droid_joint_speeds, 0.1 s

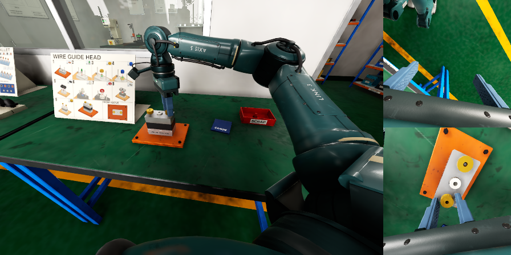R joints 112 32 -96 83 -72 98 -39, 505 -157 117, -1 0 -100, 100 -1 -1, 32. L joints 25 133 1 111 138 -100 16, 264 387 240, 0 0 -100, 0 100 0, 110. Torso joints 243. Base. Head -28 37. Camera 106 -41 345, 71 -37 -60, -47 -88 0

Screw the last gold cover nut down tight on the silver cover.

[-0.07, -0.01, 0.11, -0.01, -0.08, 0.07, -2.23, 0.71, 0.00, 0.00, 0.00, -0.01, 0.00, 0.00, -0.01, 0.00, -0.002, 0.000, 0.000, 0.00, 0.00, 0.00]
